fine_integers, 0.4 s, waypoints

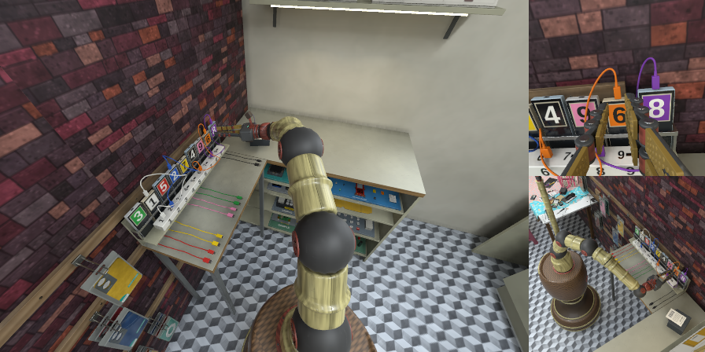R 857 -149 208, 73 67 -17, 66 -74 -7, 22. Base. Camera 45 142 766, 58 -39 -72, -56 -83 0
85723,-14945,20751,-19655,-6830,-16019,2243,0,0,0

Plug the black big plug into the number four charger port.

82322,-19181,17170,-22828,-7839,-10190,2241,4,15,-5
